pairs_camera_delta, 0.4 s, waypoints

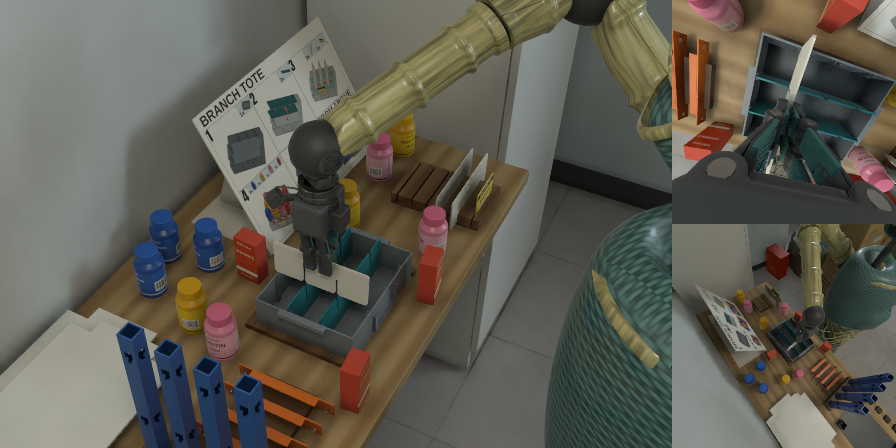R -27 61 1485, 0 75 67, 47 -59 66, 2. Base. Camera 1187, -1 -74 -67

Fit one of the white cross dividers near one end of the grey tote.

position x=-1 y=+26 z=+26 rotation rx=-0.9 ry=+0.9 rz=-1.0 grip=-2 | base forward=+0 left=+0 turn_left=+0.0
